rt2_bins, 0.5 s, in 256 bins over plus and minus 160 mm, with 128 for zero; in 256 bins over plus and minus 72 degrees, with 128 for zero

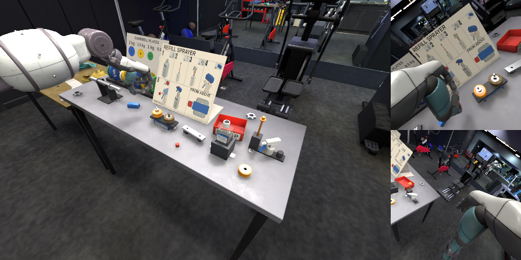R 480 -459 1271, 0 1 -100, 100 -1 0, 119, tips 21 -14 152, 30 130 154, 6 130 155. L 818 422 991, 0 -1 -100, -90 43 0, 4, tips 24 -39 133, 27 -73 135, 9 -56 80. Base. Head 15 42. Camera 226 22 1370, 72 19 -67, 26 -97 0

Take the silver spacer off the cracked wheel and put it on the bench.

0 128 128 128 128 128 128 0 128 128 128 128 128 128 128 128 128 135 149 48 128 128 131 255 129 126 128 128 130 127 128 128 127 128 128 128 128 128
